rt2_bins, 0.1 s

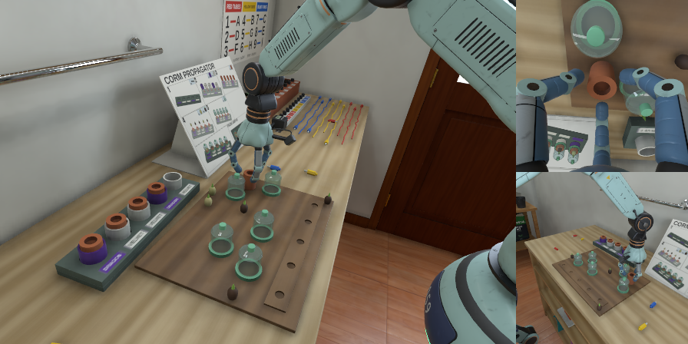R 520 -248 59, 2 0 -100, 41 91 1, 49, tips 0 -32 147, 28 16 147, -28 16 146. Base. Camera 279 454 481, 26 -83 -49, -93 -35 11

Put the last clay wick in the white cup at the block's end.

0 128 128 128 128 128 128 167 128 128 128 128 128 128 128 128 128 128 128 128
